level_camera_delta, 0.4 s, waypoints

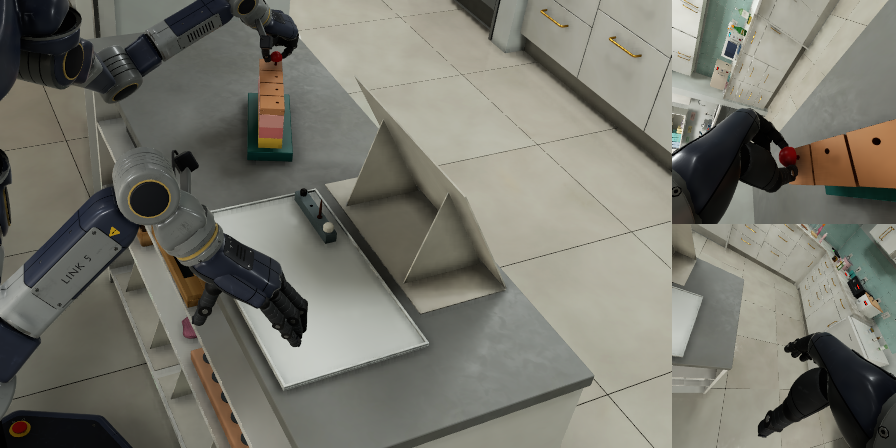R -35 789 780, 0 100 0, 100 0 0, 96, tips 15 -12 123, 21 106 124, 4 106 125, -13 107 122, -28 104 102. L -44 999 1838, -12 93 35, -89 6 -45, 13, tips 15 -27 125, 15 -66 125, 6 -45 62, -10 -43 56, -22 -42 51. Base. Camera 1151, 6 63 78, 100 -9 0

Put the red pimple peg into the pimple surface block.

R500500500500500500500 L499510499500500500487t501489497i501509498m500501501r500500500l500500500 B500500500
